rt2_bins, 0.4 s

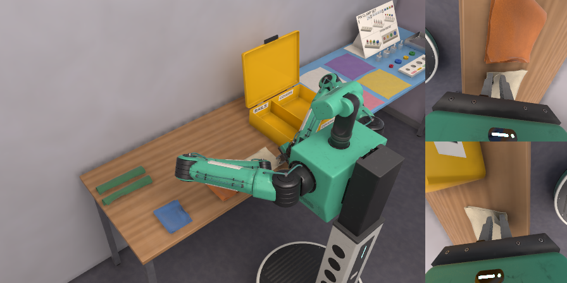R 423 -119 26, 55 0 -84, -84 1 -55, 17. L 425 114 24, 55 -2 -84, 84 -1 55, 16. Base. Camera -554 1061 1519, 59 -45 -67, -62 -79 -1

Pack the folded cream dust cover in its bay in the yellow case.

0 119 128 129 128 167 128 188 119 128 130 129 165 128 187 128 128 128
